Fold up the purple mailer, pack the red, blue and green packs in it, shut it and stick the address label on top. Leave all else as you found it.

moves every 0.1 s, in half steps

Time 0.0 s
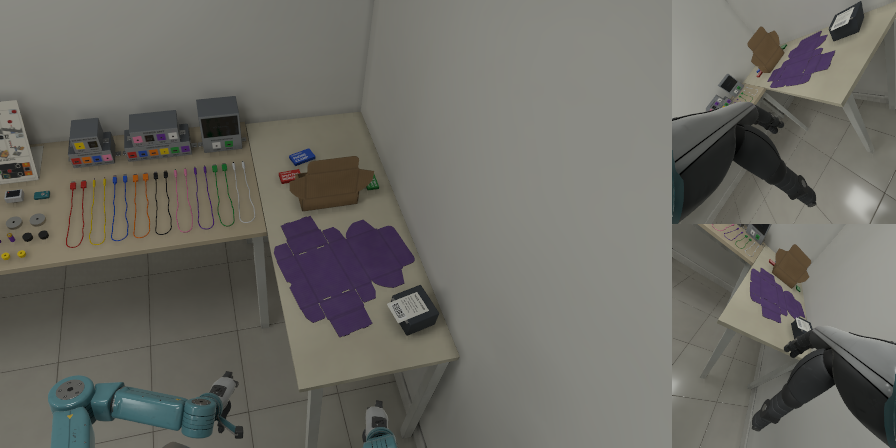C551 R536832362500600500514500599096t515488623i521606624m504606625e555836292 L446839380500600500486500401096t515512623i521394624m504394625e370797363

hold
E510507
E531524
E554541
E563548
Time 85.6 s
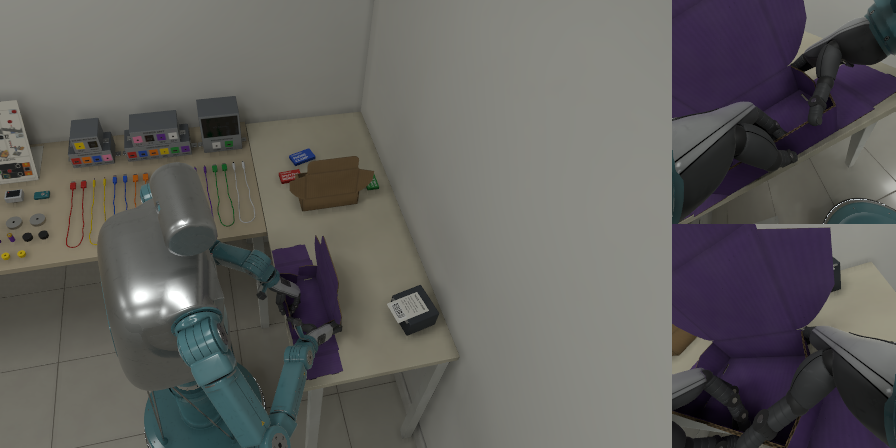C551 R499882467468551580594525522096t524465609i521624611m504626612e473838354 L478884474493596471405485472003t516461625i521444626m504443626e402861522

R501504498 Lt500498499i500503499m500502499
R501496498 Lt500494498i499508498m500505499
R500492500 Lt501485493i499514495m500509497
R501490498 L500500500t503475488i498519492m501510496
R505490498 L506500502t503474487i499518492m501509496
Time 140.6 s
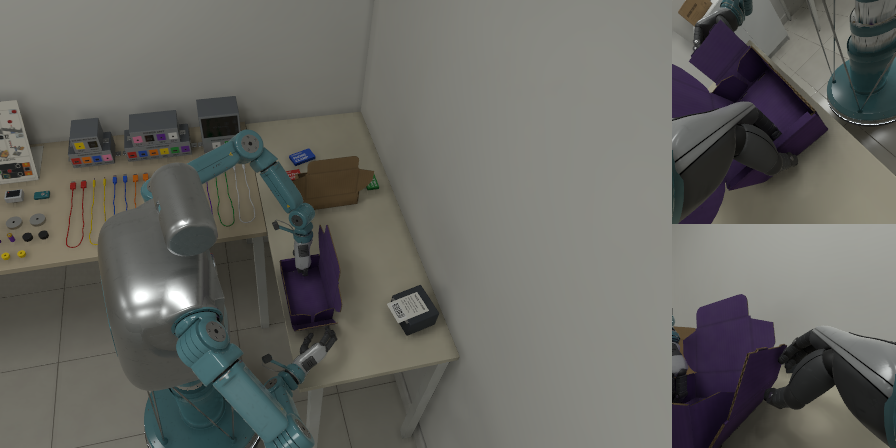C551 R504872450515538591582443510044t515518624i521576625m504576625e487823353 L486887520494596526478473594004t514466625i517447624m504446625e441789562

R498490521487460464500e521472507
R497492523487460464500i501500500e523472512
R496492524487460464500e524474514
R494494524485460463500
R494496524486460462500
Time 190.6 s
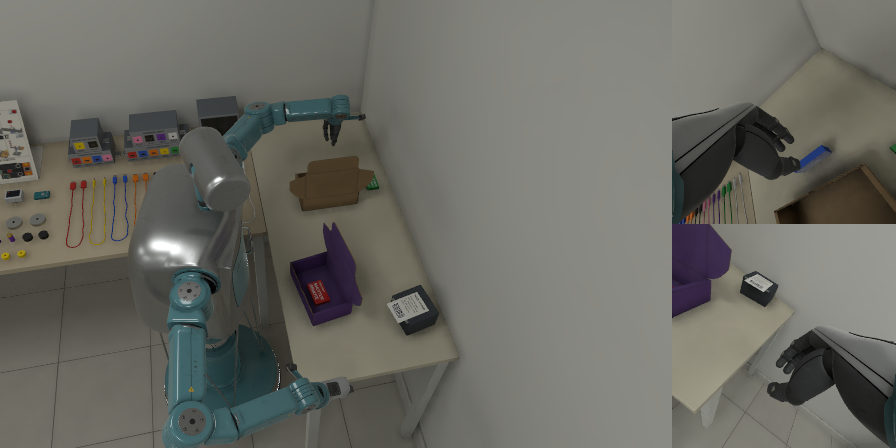C551 R514862399493598520595500532026t515527624i521567625m504568625e434791349 L511848641501599484533484407037t514479625i524427628m503427627e447804615

L488536505507502499500i498478498
L488534505507502499500i498489498
L488534505509502500500
L489534503509502500500t500501500
L488534505509502500500
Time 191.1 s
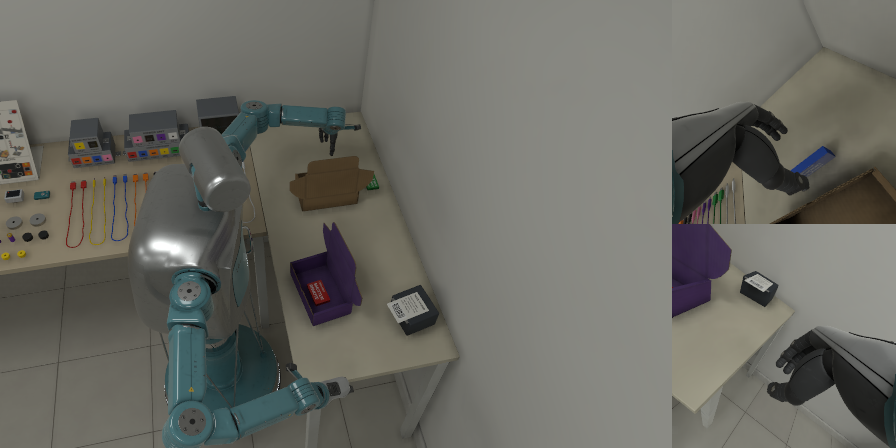C551 R514862399493598520595500532026t515527624i521567625m504568625e434791349 L508858642500600491531491405071t514497624i522410626m504411625e443805617

L488534505507504499500t501499500i500501500
L488534505507502499500
L488534505509502500500
L488534505509502500500
L489534503506502501500
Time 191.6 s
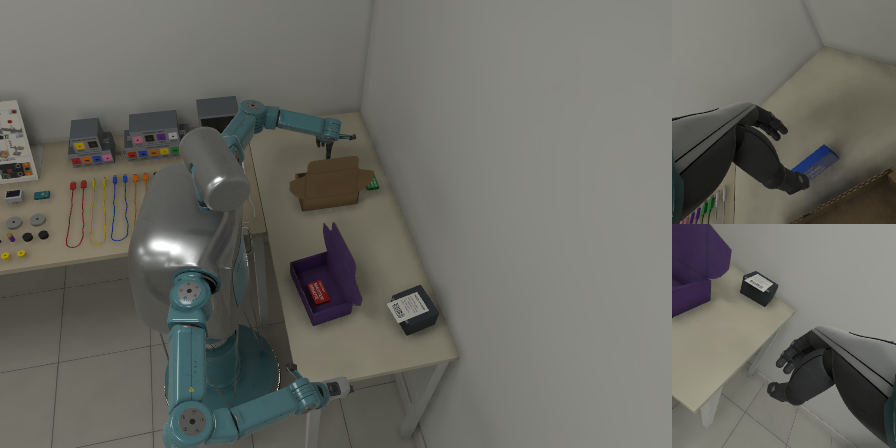C551 R514862399493598520595500532026t515527624i521567625m504568625e434791349 L504866644500600498529498404070t515496624i521411626m504411625e440805617

L492532502504502500500
L496532503
L499532502502500501500
L500532500
L500530500
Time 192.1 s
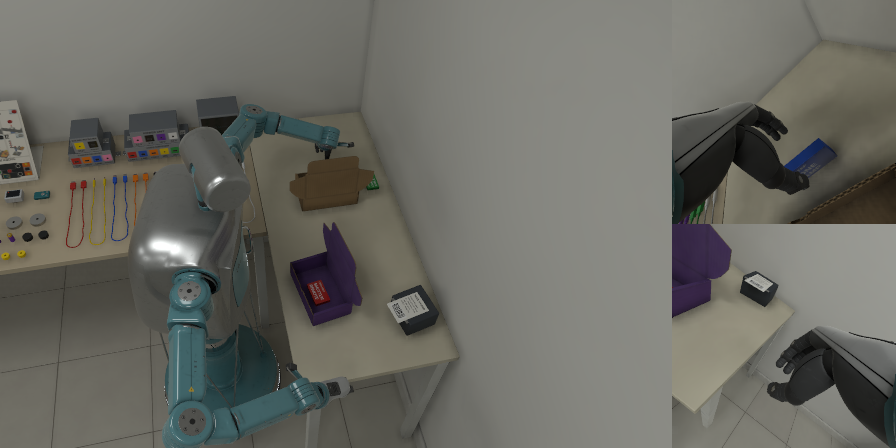C551 R514862399493598520595500532026t515527624i521567625m504568625e434791349 L504875644499600500529500404070t515496624i521411626m504411625e440809616

L497526505
L497520510
L495512518
L494506524
L493500526
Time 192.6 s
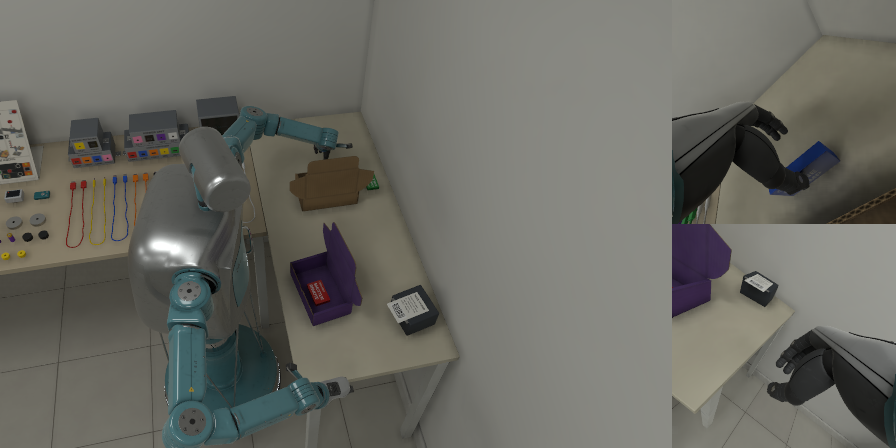C551 R514862399493598520595500532026t515527624i521567625m504568625e434791349 L502879648499600500529500404070t515496624i521411626m504411625e440810616

L493500526
L494498524
L493498521
L495498513
hold
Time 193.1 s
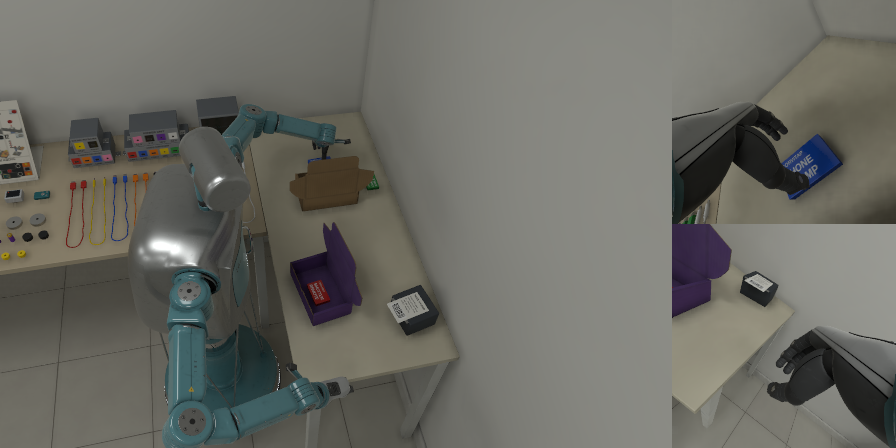C551 R514862399493598520595500532026t515527624i521567625m504568625e434791349 L501878653499600500529500404070t515496624i521411626m504411625e439809616

hold
hold
L501512489
L504526480
L503532481
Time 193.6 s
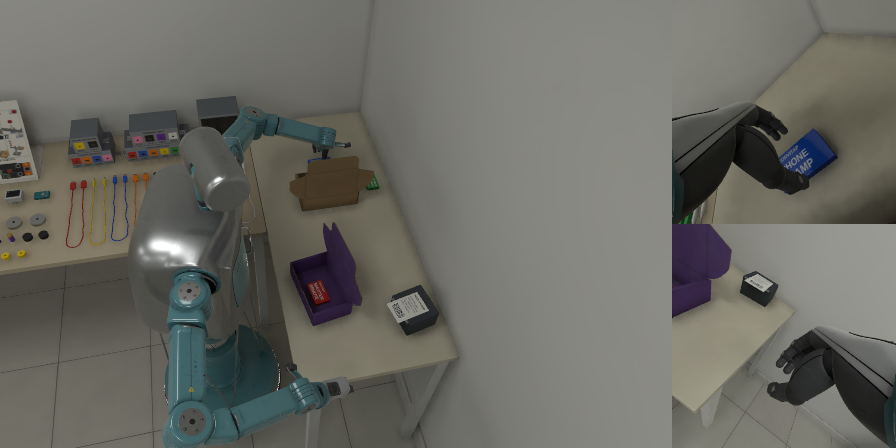C551 R514862399493598520595500532026t515527624i521567625m504568625e434791349 L501882651499600500529500404070t515496624i521411626m504411625e440811616

L503532490
L502532496
L501530498
L500518500
hold
